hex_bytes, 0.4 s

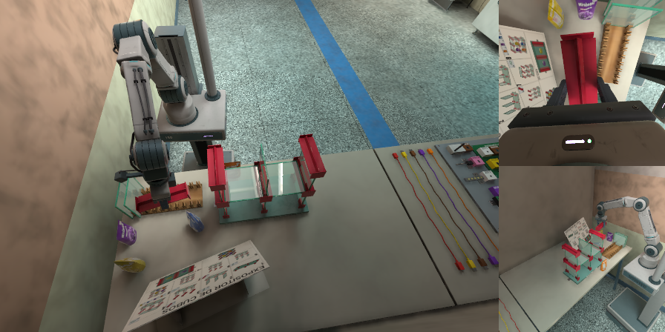R -283 664 295, -19 98 -6, -33 0 94, 55. Base. Camera 1825, -1 85 53, 100 1 0

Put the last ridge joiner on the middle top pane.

52581A3998C07A33FA96D800800800
